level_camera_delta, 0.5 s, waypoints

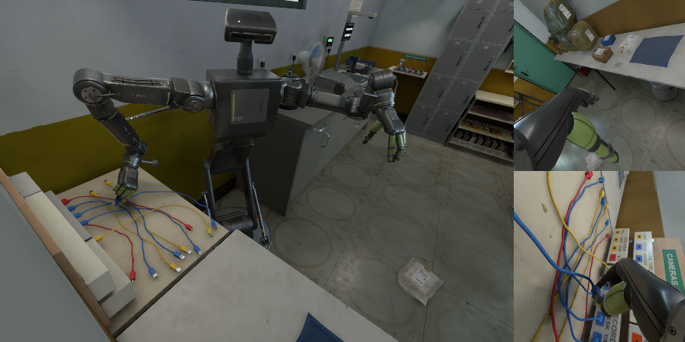R -494 693 681, -55 73 -41, 60 1 -80, 1, tips 15 37 123, 16 61 125, 7 45 62, -10 43 55, -22 42 51. L 447 373 678, 0 100 0, -39 0 92, 96, tips 15 12 123, 21 -106 124, 4 -106 125, -13 -107 122, -28 -104 102. Base. Camera 763, 5 59 80, 100 -9 0

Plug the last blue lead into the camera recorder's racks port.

R496516401500471499499t506529486i507469484m500499500r500500500l501500501 L500500500 B500500500
